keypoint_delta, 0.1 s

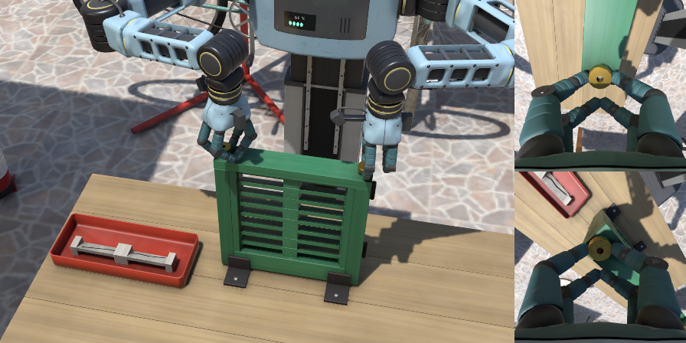R -67 886 973, 0 100 0, 81 0 58, 23, tips 18 -20 131, 19 20 131, -19 6 127, -19 -6 127. L 207 886 930, 0 100 0, 7 0 100, 24, tips 19 20 131, 19 -20 131, -19 -6 126, -19 6 127. Base. Camera 1987, -1 69 72, 100 2 0

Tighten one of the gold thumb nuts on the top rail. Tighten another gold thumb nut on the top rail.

R490500497505499526491499473t500515494i500475489m500490495r500509495 L495500488516499478484499522t500485494i500523490m500508496r500492496
